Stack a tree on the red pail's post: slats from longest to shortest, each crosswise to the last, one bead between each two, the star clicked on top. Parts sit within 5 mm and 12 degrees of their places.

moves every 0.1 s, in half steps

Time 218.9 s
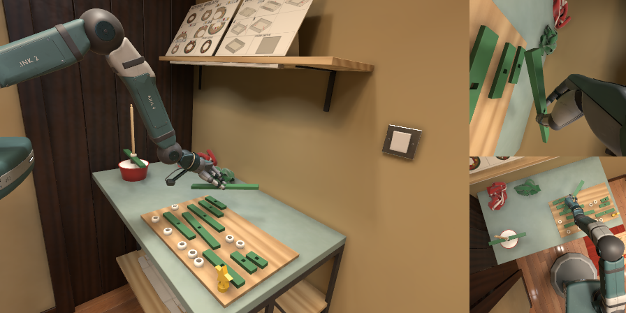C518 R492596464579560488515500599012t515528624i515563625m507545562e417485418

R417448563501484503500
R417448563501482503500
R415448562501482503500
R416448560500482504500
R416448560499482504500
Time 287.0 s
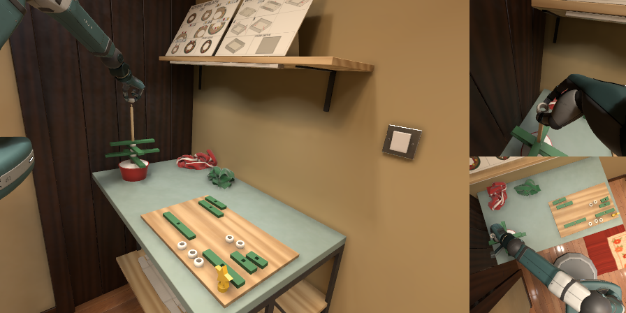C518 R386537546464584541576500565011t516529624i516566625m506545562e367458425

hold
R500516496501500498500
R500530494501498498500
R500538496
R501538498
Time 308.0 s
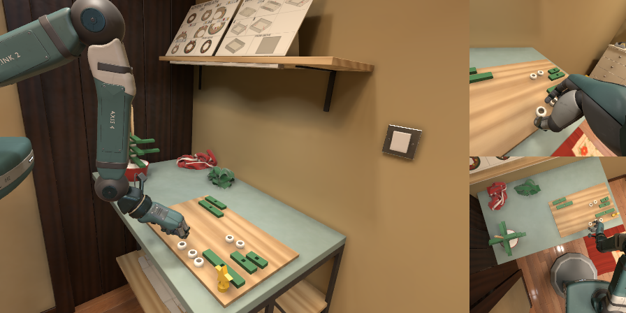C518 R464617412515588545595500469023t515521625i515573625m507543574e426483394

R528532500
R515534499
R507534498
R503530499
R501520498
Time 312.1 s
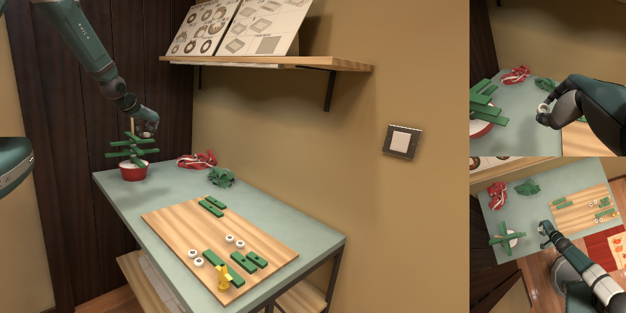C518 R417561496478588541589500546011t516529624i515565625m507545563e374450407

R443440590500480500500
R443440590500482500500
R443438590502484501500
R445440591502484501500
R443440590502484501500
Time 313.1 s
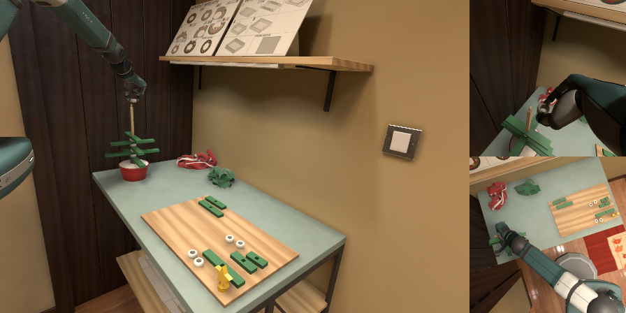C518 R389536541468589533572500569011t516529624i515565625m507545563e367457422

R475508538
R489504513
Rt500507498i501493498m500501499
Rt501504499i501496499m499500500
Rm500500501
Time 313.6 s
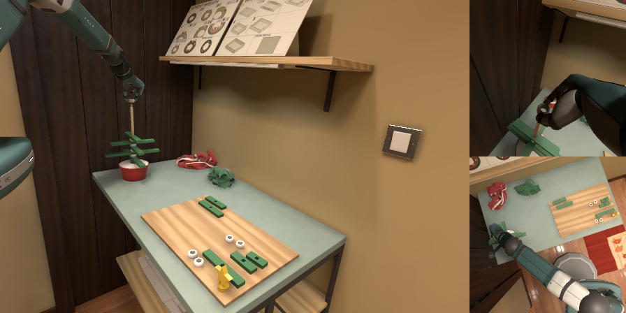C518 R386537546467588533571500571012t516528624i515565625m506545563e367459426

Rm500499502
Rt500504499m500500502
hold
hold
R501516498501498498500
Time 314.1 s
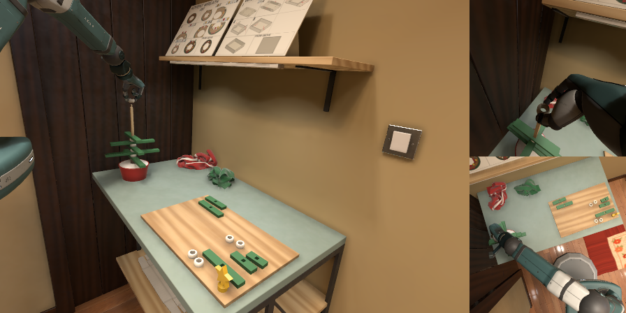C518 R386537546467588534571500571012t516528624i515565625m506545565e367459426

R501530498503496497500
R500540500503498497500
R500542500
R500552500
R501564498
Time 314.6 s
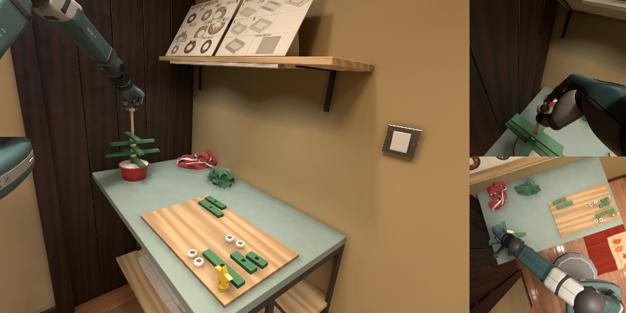C518 R386549546468588534570498572012t516528624i515565625m506545565e368462429

R500582500
R500598500
R500602500
R501592498
R501568498
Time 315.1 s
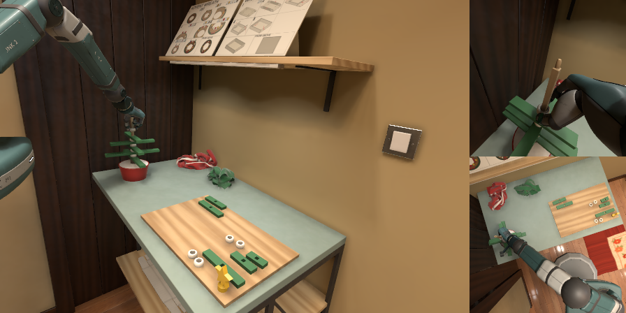C518 R386572546468588534570498572012t516528624i515565625m506545565e370471438

R501544498
R501522498
hold
hold
Rt501506499i501494498
Rt500505499i500495499
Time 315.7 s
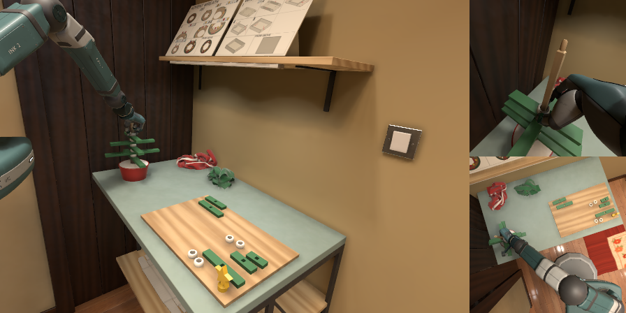C518 R386576546468588534570498572012t516528624i516565625m506545565e370474441

Rt500502500i500498500
Rt500499500i500501500
Rt499496500i500503500
Rt500495500i500504500
hold
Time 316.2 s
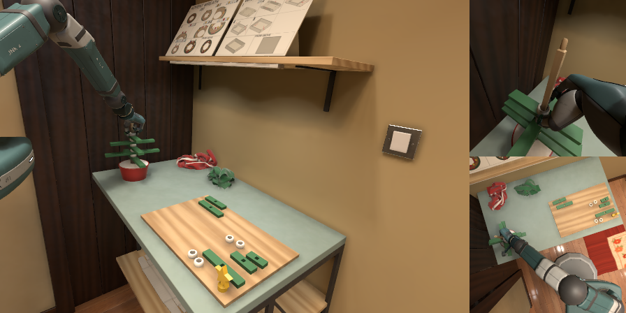C518 R386577546468588534570498572018t516524624i515569625m506545565e370474441

Rt500498500i500503500m500499503
Rt500499500m500499505
Rm500500506
Rm500500506
Rm500500502
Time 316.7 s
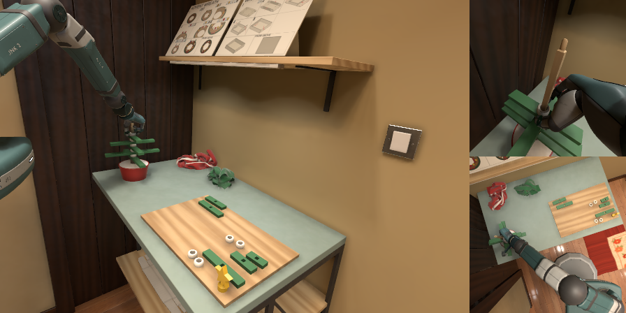C518 R386577546468588534570498572020t516523624i515571625m506544572e370474441

Rm500500502
Rm500500502
R503496497t500498500i500502500
R517482483497504501500
R534470466497508501500
R551468444496508500500
R561480427493508497500
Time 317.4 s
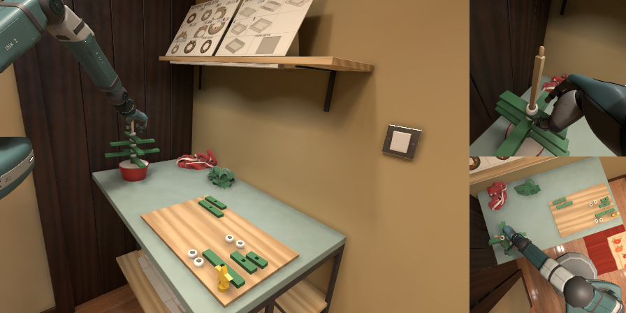C518 R392572539469589534573499569022t516521624i515573625m506544574e372469436

R568502410488504491500
R571522401485500488500
R574534393482498485500
R574534393482498485500
R575534391482498485500
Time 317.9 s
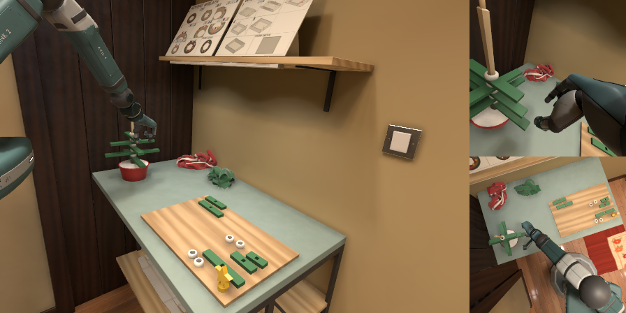C518 R410577514479595524573500568022t516521624i515573625m506544574e378462426

R575534391484498486500
R575534391484498486500
R575536391482496485500
R576536392482496485500
R577536390484498486500
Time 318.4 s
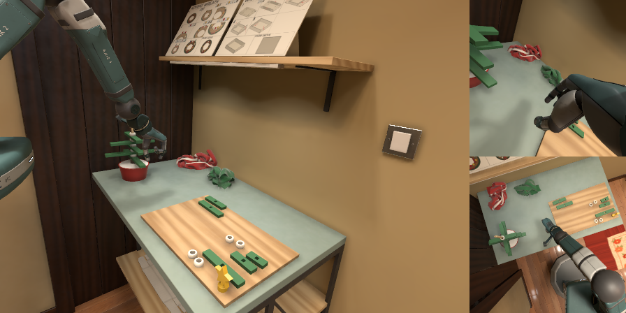C518 R428586486491599509572500570022t516521624i515573625m506544574e386461419

R577534390485498484500
R575534389485498484500
R575536389484498486500
R575536389484500486500
R578536388484500486500
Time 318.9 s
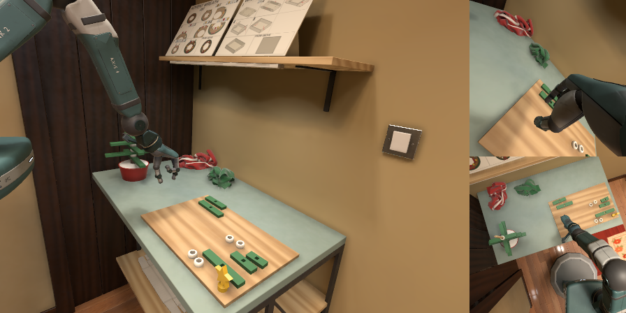C518 R447595459504600496571500570022t516521624i515573625m506544574e398463413

R576536387485500484500
R576536387485502484500
R575536389485502484500
R575536389484502486500
R574536387484504486500
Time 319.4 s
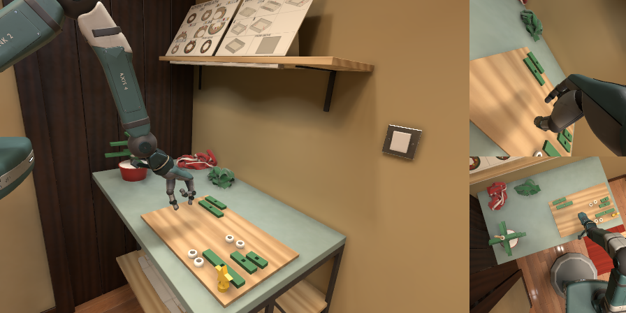C518 R466604431517597482572500570022t516521624i515573625m506544574e411469404

R576534387485504484500
R576536387485504484500
R575536389484504486500
R570534392484504486500
R559528409486504486500
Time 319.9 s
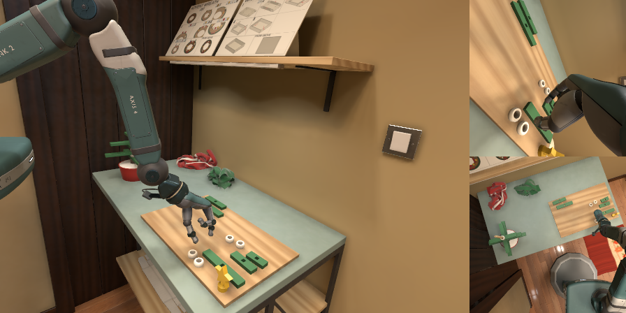C518 R484613403528591469574500567022t516521624i515573625m506544574e424480392

R544520433491504490500
R525510462
R510504485
R501500496499500497500
R501500498
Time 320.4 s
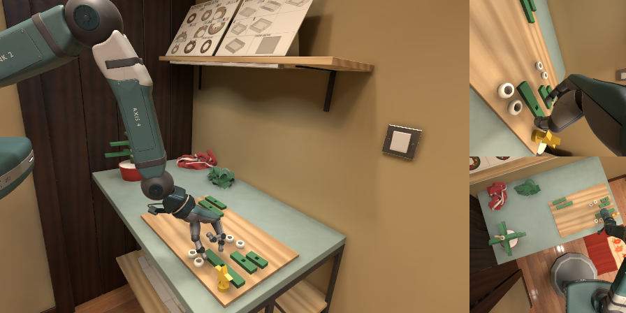C518 R490616394531588464576500565022t516521624i515573625m506544574e428484388

hold
hold
hold
R519510501
R539520499
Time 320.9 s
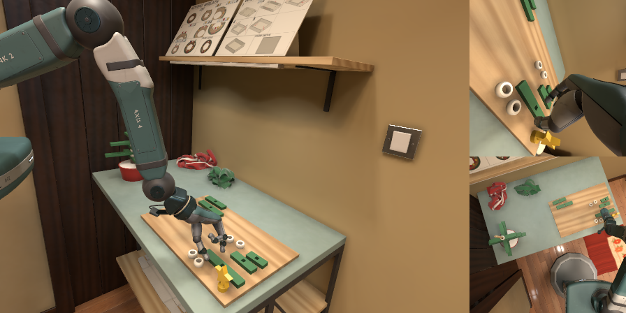C518 R491616394532588464576500565022t516521624i515573625m506544574e428485388

R537530499499502502500
R523534500
R510534502
R504532501
R500522500
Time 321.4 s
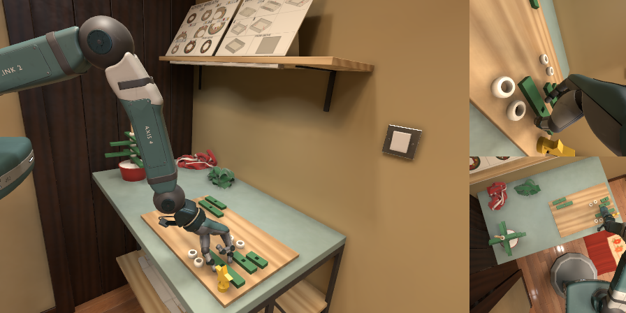C518 R497625394530588464576501565022t516521624i515573625m506544574e433493388

hold
hold
hold
Rt500504500i500496500
hold
Rt500504500i500496500
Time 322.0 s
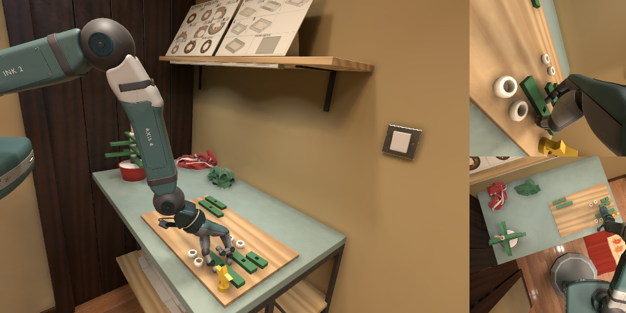C518 R497626394531588464576500565018t516524624i515570625m506544574e433494388

Rt500504500i500495500
Rt499503500
Rt499503500i499495500
Rt500503500i500495500
Rt500499500i500499500
Rt501503499i501496499m500500499
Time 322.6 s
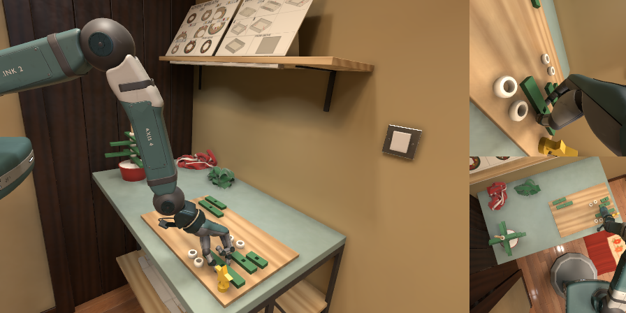C518 R497626394531588464576500565013t515527624i515566626m507544574e433494388

Rt501508498i502492497m500500497
R499496502t501512497i502489497
R493474506499496497500i501490497m500500497
R487452512496492494500m500500497
R473456526491484490500m500500497
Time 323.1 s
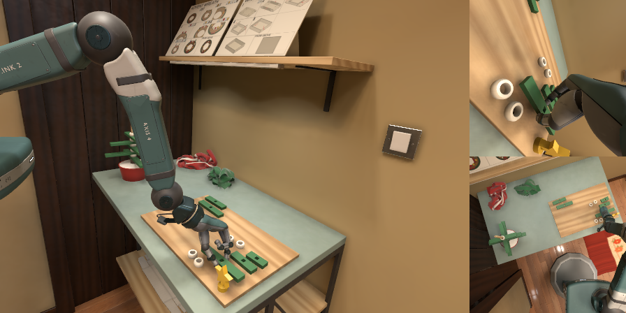C518 R496621395533587463574500567011t515528624i516564625m507544571e431490388

R463474537486476486500m500500497
R456488543485472484500m500500497
R454490545485472482500
R449490545485472482500m500500497
R448490547486472480500
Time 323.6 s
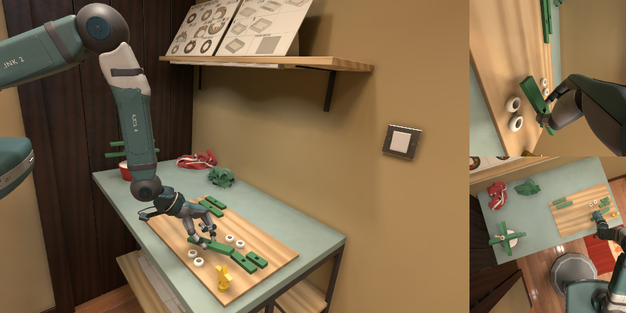C518 R486616406554576463557500582011t515528624i515564625m507544566e428486396

R450490548487472478500m500500497
R450490550487472478500
R448494549489474477500
R451504546491476478500m500501499
R474534529493484485500
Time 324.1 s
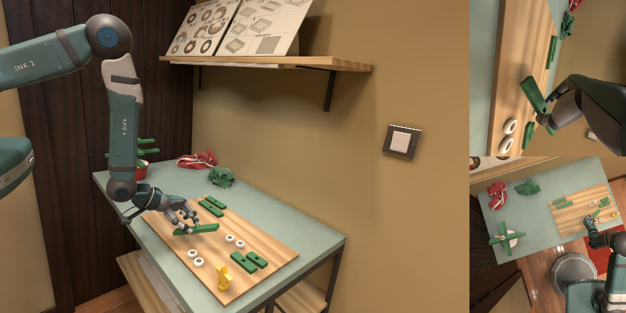C518 R474613418575560471536500593011t515528624i515564625m507544563e427490406

R498562510496494492500
R511566500
R510552497
R504526500
R500510500
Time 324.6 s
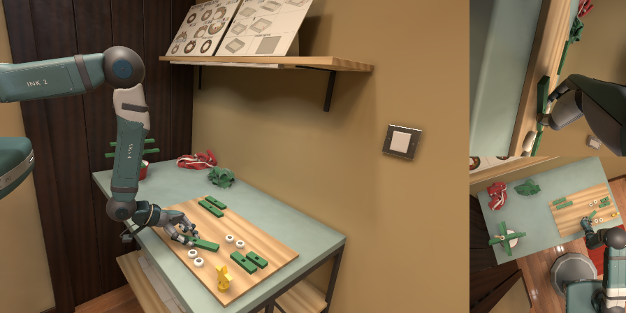C518 R474626419577557472534500594012t515528624i515564625m507545563e431505408

hold
hold
R497468501
R492440510500498500500
R475426533502492501500
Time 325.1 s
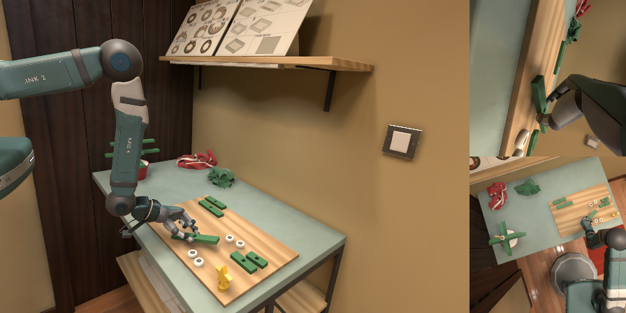C518 R474620420578557472533500594012t515528624i515564625m507545563e429499408

R458430557501484503500
R447436574501480503500
R443440579501478503500
R440440582501476503500
R438440581500476504500
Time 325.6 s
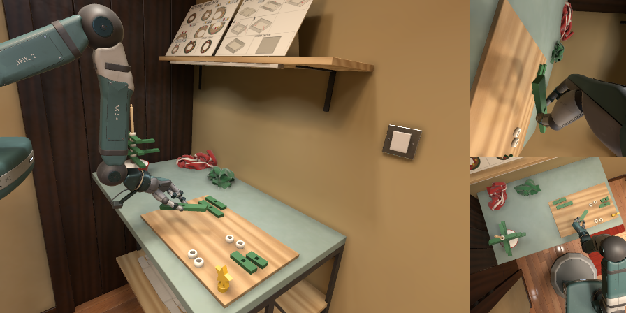C518 R461604438580559486517500599012t515528624i515564625m507545563e416481416

R437440583500476504500
R439440584501476503500
R439440584501476503500
R439440584501476503500
R439440584500476504500
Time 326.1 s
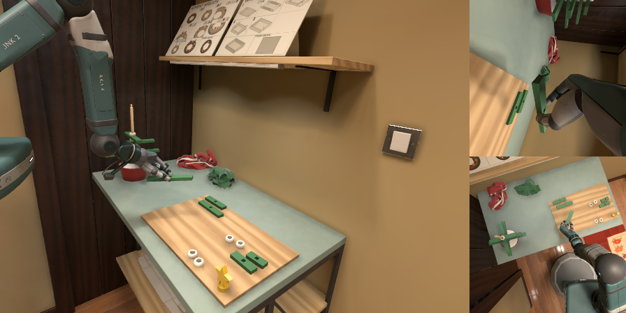C518 R446589459580560503497500600012t515528624i515564625m507545563e397466419

R439440584499478504500
R439438584500478504500
R439440584500478504500
R439440584501478503500
R438440586499478502500
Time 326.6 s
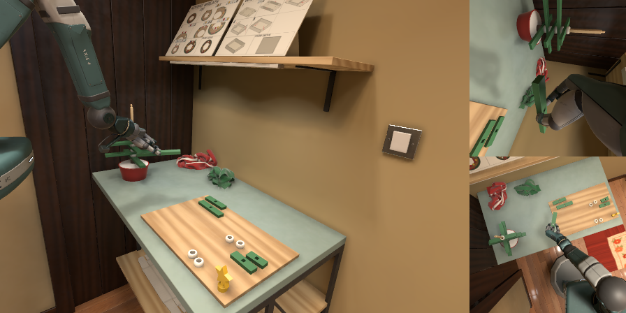C518 R431573480576563517478500598012t515528624i515564625m507545563e381456415

R436440585499480504500
R436438585500480504500
R436438585500482504500
R436440585500482504500
R437440583499482504500
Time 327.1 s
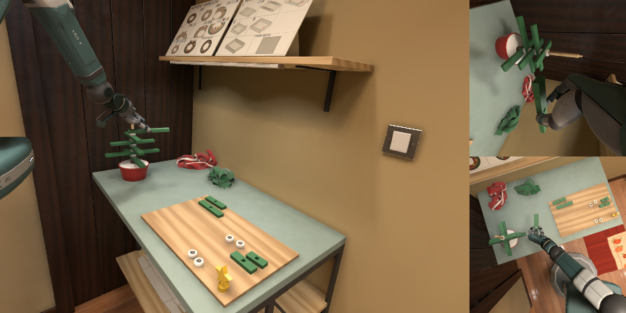C518 R416558502570565529462500593012t515528624i515564625m507545563e370451411

R437440583499484502500
R437440583499484502500
R437440583499486504500
R437440583499486504500
R436442585501486503500
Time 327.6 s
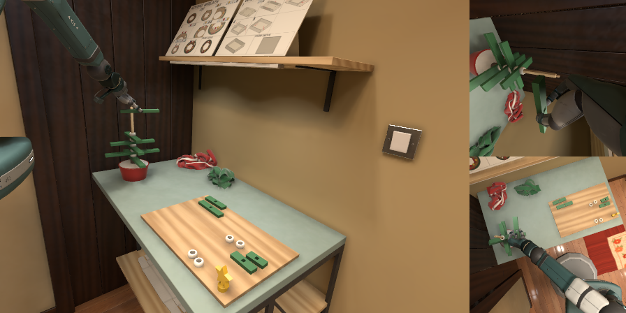C518 R400543523565567536450501587012t515528624i515564625m507545563e365451413

R433456588501486503500
R433472588499486502500t500511497
R439492578499488502500
R452506561500490500500
R470508534502494501500
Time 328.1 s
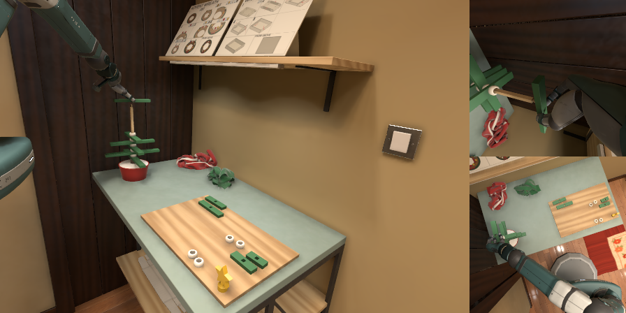C518 R386537544560568542441501581011t515528624i515564625m507545563e362456423

R487504512
hold
hold
hold
hold
hold
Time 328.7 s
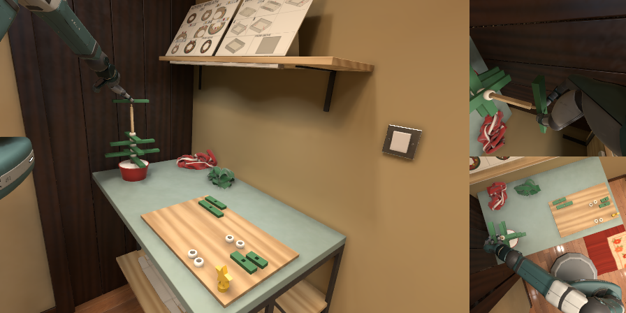C518 R384538546559568544441500580011t515528624i515564625m507545563e362457424

R500514500
R500530500
R502540501
R502538501
R501546498
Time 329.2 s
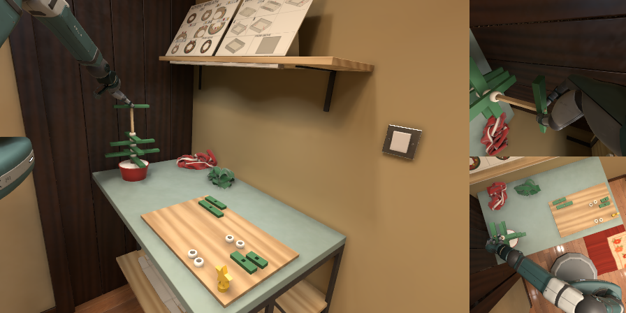C518 R384545546559568544441500581011t515528624i515564625m507545563e363459427

R499556497
R500576500
R500590500
R500592500
R500582500
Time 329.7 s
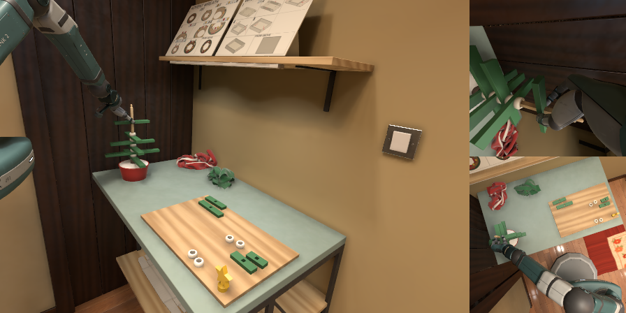C518 R384564546559568543441500581011t515528624i515564625m507545563e364467436

R499560497
R499538497
R498518499
R500506500
hold
